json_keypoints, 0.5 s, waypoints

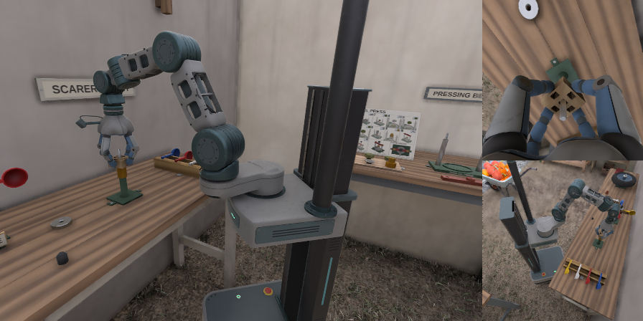R 529 -194 152, 0 1 -100, -43 -90 -1, 50, tips 0 -34 157, 35 0 157, 0 36 157, -34 0 157. Base. Camera 311 680 444, -24 -91 -33, -97 24 4
{"arm": {"points": [528.3, -195.5, 272.3, 543.8, -162.6, 152.7, 513.8, -226.1, 152.0], "thumb": [0.0, -33.6, 157.1], "index": [35.1, 0.0, 157.0], "middle": [0.0, 35.7, 157.1], "ring": [-34.3, 0.0, 156.8]}, "base": [0.0, 0.0, 0.000]}

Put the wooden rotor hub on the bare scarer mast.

{"arm": {"points": [528.4, -195.4, 274.4, 545.5, -158.8, 154.8, 512.1, -229.6, 154.0], "thumb": [0.0, -38.4, 157.4], "index": [39.9, 0.0, 157.2], "middle": [0.0, 40.5, 157.2], "ring": [-39.1, 0.0, 157.0]}}
